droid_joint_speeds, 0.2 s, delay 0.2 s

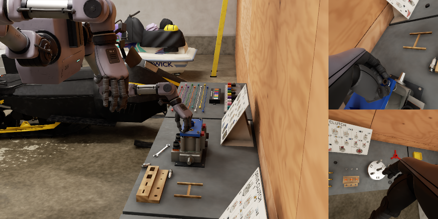R joints 1 118 97 -71 82 -137, 376 -456 1452, -40 23 -89, 71 -54 -46, 96, tips 15 -12 123, 26 105 124, 5 106 125, -16 106 122, -40 102 103. L joints 6 28 87 52 -65 -42, 484 394 990, -1 0 -100, -81 58 1, 13, tips 13 -33 124, 22 -62 125, 5 -58 123, -12 -43 56, -28 -40 51. Torso joints 698. Base. Camera 692 -1421 1753, -16 93 -33, 99 16 -2

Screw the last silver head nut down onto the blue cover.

[0.00, 0.00, 0.00, 0.00, 0.00, 0.00, 0.00, 0.000, 0.000, 0.000, 0.000, 0.000, 0.000, 0.000, 0.000, 0.000, 0.000, 0.000, 0.000, 0.000, 0.000, 0.000, -0.04, -0.58, -0.01, -1.95, -0.03, 2.34, 0.86, 0.000, 0.000, 0.000, 0.000, 0.000, 0.000, 0.000, -0.008, 0.002, 0.000, 0.004, 0.012, 0.001, 0.004, 0.012, 0.000, 0.000, 0.000, 0.00]
